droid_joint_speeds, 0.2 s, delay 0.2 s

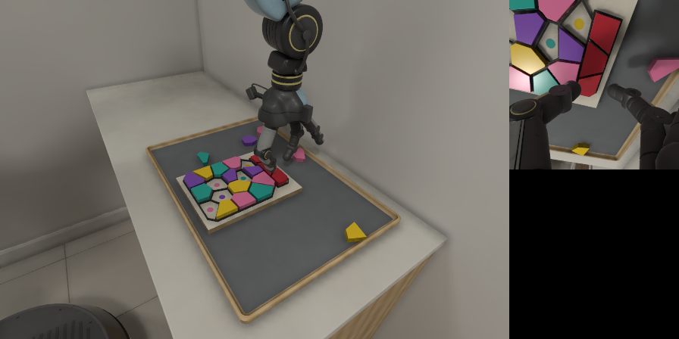R joints 0 53 -2 89 3 38 -22, 801 -18 76, 0 0 -100, 95 33 0, 36, tips 0 -30 176, 30 121 160, 0 29 178, -30 122 159. Torso joints 582. Camera 509 -448 444, 37 70 -62, 89 -45 2

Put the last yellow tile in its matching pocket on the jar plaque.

[0.54, 0.14, 0.40, -0.29, -0.49, 0.20, -1.52, 0.75, 0.000, 0.000, 0.000, 0.000, 0.000, 0.000, 0.000, 0.000, 0.000, 0.000, 0.000, 0.000, 0.000]
